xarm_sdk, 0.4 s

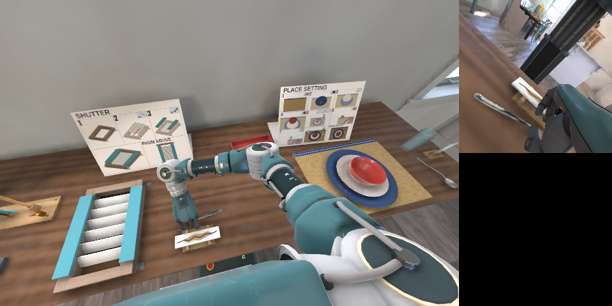R 281 86 25, -23 -5 -97, -95 -21 24, 8, tips 17 30 107, 18 63 108, 6 43 74, -10 40 66, -22 39 60. Base. Camera 125 -16 666, 56 -12 -82, -21 -98 0
arm.set_servo_cartesian([281.5, 85.6, 24.6, 166.3, -0.1, -77.8])
arm.set_gripper_position(73)
arm.move_thumb(17.4, 30.1, 106.8)
arm.move_index(17.6, 63.4, 108.2)
arm.move_middle(6.5, 43.3, 73.9)
arm.move_ring(-9.8, 40.0, 66.3)
arm.move_little(-21.5, 39.2, 59.6)
base.move(0.0, 0.0, 0.0)

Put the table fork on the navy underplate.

arm.set_servo_cartesian([281.6, 85.7, 20.6, 167.0, 0.2, -77.8])
arm.set_gripper_position(75)
arm.move_thumb(17.3, 30.0, 106.8)
arm.move_index(17.3, 63.2, 108.1)
arm.move_middle(6.4, 43.4, 74.1)
arm.move_ring(-9.8, 39.9, 66.3)
arm.move_little(-21.4, 39.2, 59.7)
